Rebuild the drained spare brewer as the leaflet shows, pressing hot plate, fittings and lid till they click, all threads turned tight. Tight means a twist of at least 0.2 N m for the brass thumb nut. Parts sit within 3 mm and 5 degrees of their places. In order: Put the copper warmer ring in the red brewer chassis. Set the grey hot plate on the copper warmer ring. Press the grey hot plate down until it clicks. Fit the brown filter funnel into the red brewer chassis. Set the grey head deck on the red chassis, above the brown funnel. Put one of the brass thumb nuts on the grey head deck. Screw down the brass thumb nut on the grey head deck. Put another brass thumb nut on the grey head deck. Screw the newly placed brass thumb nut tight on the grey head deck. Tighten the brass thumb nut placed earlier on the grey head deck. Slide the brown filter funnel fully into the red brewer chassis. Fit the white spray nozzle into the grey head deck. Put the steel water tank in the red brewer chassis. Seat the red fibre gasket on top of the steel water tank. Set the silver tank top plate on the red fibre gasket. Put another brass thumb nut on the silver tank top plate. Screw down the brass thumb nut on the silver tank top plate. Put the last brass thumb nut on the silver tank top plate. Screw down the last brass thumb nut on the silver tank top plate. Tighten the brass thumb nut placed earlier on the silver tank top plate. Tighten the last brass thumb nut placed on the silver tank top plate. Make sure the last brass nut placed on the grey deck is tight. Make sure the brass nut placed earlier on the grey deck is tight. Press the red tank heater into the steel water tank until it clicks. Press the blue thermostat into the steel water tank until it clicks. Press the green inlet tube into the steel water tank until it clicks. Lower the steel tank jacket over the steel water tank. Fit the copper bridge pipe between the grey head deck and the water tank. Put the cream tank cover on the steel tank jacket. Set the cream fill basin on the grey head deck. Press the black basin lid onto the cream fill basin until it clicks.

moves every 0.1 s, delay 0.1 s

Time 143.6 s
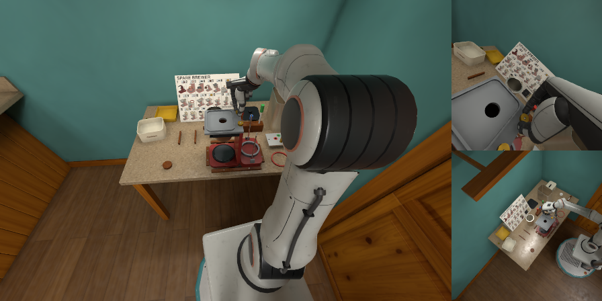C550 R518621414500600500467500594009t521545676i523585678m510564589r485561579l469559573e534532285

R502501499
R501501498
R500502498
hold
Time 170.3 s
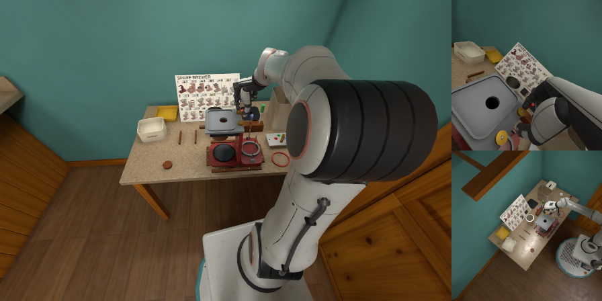C550 R523620413500600502466499594019t521539677i529598679m501560603r485557594l470555585e535531281

R484500516i499494499
R480499500i501498500m500501501
R478498492
R479499489i501499500
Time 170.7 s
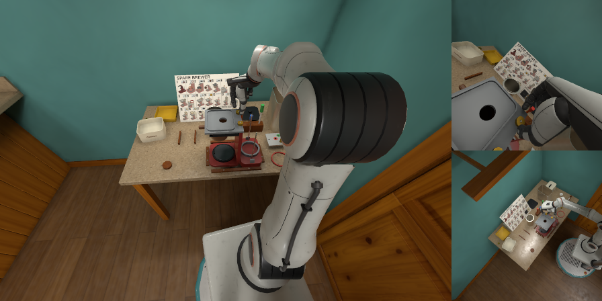C550 R517620417501600501466500594020t518536677i530595678m501559603r485557594l470555585e534532288

R491500480t504504499
R506499472t502502500m500501501
R516500480t501500500i498492499m500501501
R522502494t500499500i497487498m500501502
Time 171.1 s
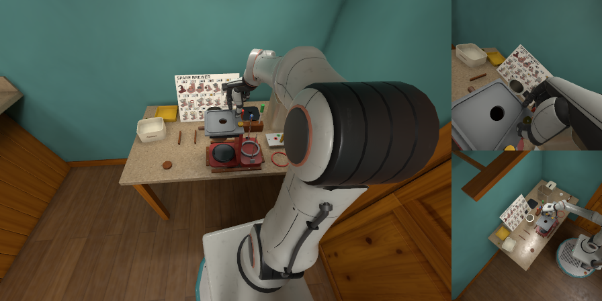C550 R515619410501600502467498594022t522540677i530605680m502560603r485558594l470555585e534531280

R524502505i497487498
R522500509i498492499m500501501
R511501518i497489498m500501501
R496502524i497489498
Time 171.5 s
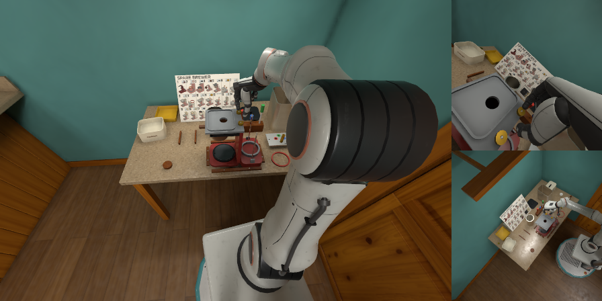C550 R523620413500600502466498594019t522539676i529598679m502560603r485557594l470555585e535531281

R485501515i499494499m500501501
R480499501i501498500
R478498492m499503503
R479499488t503503500i501499500m499501502
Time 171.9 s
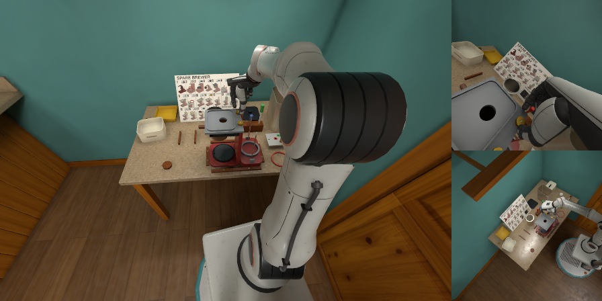C550 R517620417501600501466500594020t519536677i529595679m501559602r485557594l470555585e534532288

R491500480t503504500m500501502
R506499473
R516500479t499500500i499492498m500501501
R522502494t499499500i497486497m500501501
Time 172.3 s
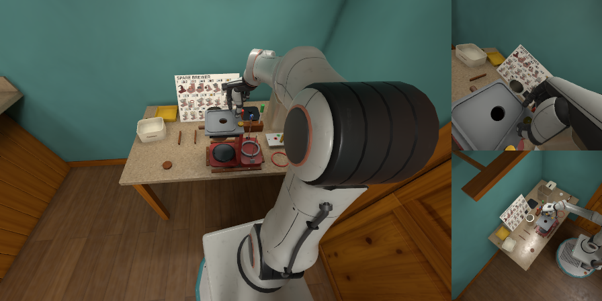C550 R515619410500600503467498594022t522540677i530606680m501560604r485558594l470555585e534531280

R524503505t500499500i497485497r499500500
R523500508i498491499
R514501509i497490499
R501502509i497490499
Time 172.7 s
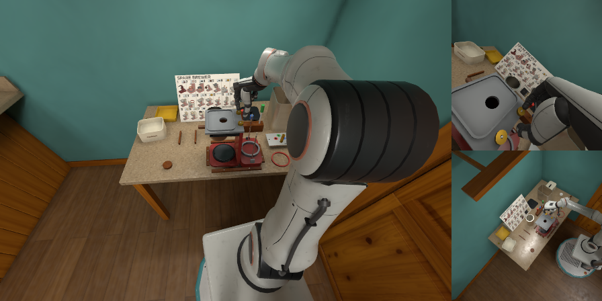C550 R524620412500600502466498594018t521539677i529597678m501559603r484557594l470555585e535531281

R490502505m500501502
R486500500i499494499m500502502
R490498498i501498499m500503503
Ri502499500m500502502
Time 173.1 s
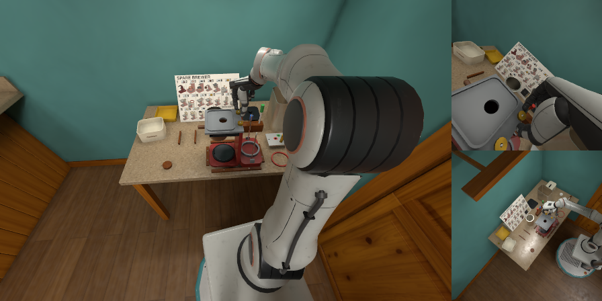C550 R520620414501600501466499594017t521539677i528595678m501558601r484557594l470555585e535531284

Rm500503503
Ri500498500m500501502
hold
R501499500
R504499501m500501501
R508500503
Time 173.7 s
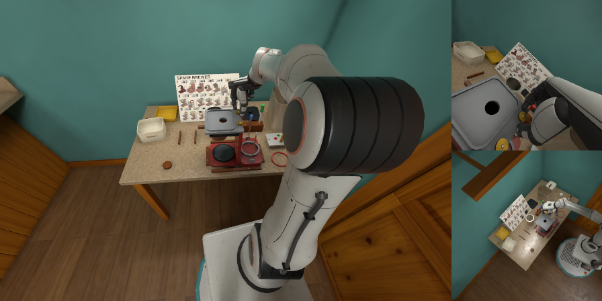C550 R519620414501600501466499594018t521539677i530596679m501559603r484557594l469556585e535531284

R507500510
R502499514
R492500507500500499500
R483499497
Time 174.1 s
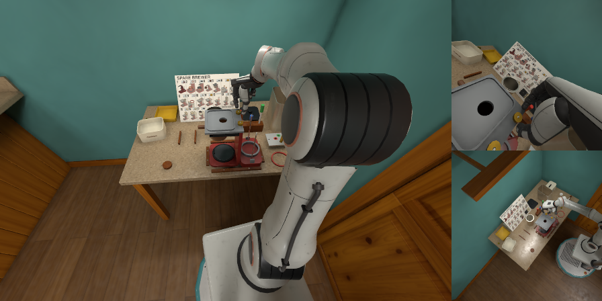C550 R521620417501600501466499594018t521539677i530596679m501560603r484557594l469556585e535532288

R478499491
R479500489t504502500
R491501480t503503500
R506500473
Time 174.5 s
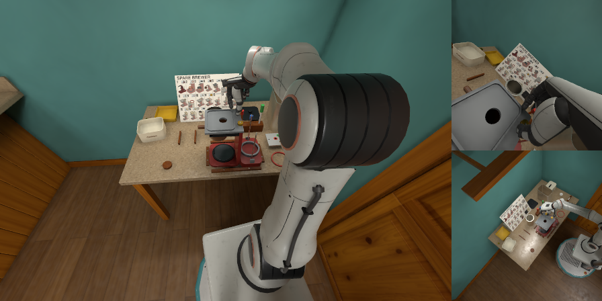C550 R514620416502600501466500594019t521538677i530596679m501560603r484557594l469556585e534532286

R516500480i498492499
R522502494t499500500i497487498m500501501
R524502504i497486497
R523499508i498492498m500501501
